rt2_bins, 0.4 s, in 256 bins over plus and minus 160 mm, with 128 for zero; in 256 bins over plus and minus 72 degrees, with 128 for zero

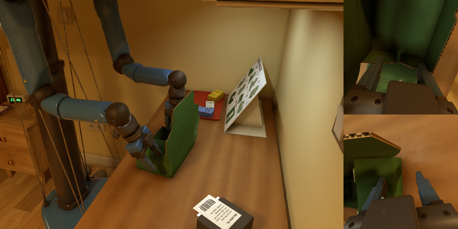R 515 -148 93, 37 32 -87, 15 -95 -28, 61. L 485 107 76, -1 1 -100, -100 -1 1, 71. Base. Camera 900 -816 679, -38 80 -47, 90 43 0

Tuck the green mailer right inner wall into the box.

0 129 162 119 121 118 125 87 128 128 128 128 128 128 66 128 128 128
